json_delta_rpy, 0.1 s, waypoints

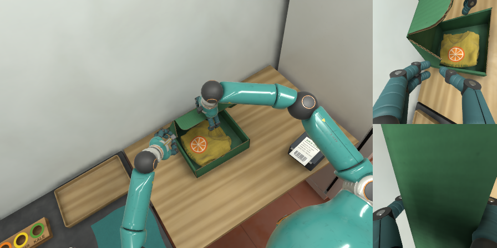R 639 -3 238, 31 0 -95, -95 4 -31, 86, tips 0 -53 145, 12 51 146, -12 50 147. L 634 166 239, 51 -55 -66, -84 -13 -53, 16, tips 0 17 145, 12 -16 147, -12 -16 146. Base. Camera 53 297 1189, 52 -19 -83, -53 -83 -15

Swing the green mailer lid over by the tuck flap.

{"right": {"position": {"x": 0.0, "y": 0.0, "z": -2.0}, "rotation": {"roll": -0.1, "pitch": 1.2, "yaw": 0.1}, "grip": 0.57, "thumb": {"thumb_x": 0.0, "thumb_y": 10.0, "thumb_z": 0.0}, "index": {"index_x": 0.0, "index_y": -0.5, "index_z": 0.0}, "middle": {"middle_x": 0.0, "middle_y": 0.4, "middle_z": 0.0}}, "left": {"position": {"x": -2.3, "y": 3.8, "z": -2.0}, "rotation": {"roll": -1.3, "pitch": 1.6, "yaw": 1.5}, "grip": 0.04, "thumb": {"thumb_x": 0.0, "thumb_y": -6.0, "thumb_z": 0.0}, "index": {"index_x": 0.0, "index_y": 5.0, "index_z": 0.0}, "middle": {"middle_x": 0.0, "middle_y": 4.0, "middle_z": 0.0}}, "base": {"forward": 0.2, "left": 0.0, "turn_left": 0.0}}
